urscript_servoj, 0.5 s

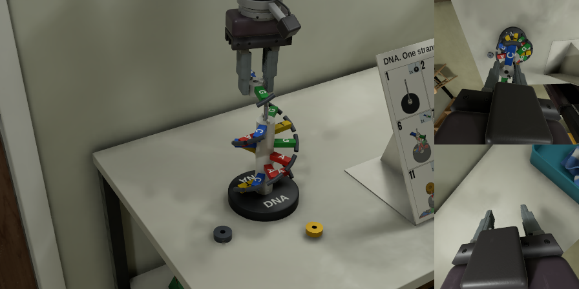R joints 69 26 44 101 -37 -29 9, 276 -558 1005, 46 -37 -80, -63 -78 0, 60. L joints 43 12 46 97 -2 25 -58, 304 424 1042, 0 3 -100, -29 -96 -3, 31. Torso joints 859. Base. Camera -444 941 1522, 72 -42 -55, -52 -86 -1
servoj([1.1963, 0.4515, 0.7745, 1.7591, -0.6480, -0.5054, 0.1562]) # right
rq_move(93) # right
servoj([0.7591, 0.2020, 0.8025, 1.6857, -0.0415, 0.4299, -1.0160]) # left
rq_move(172) # left
set_torso([0.859])
set_base([0.000, 0.000, 0.0000])

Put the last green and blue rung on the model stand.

servoj([0.7383, 0.1695, 0.8281, 1.7283, -0.0564, 0.3858, -0.9636]) # left
rq_move(199) # left
set_base([0.000, 0.000, -0.0002])
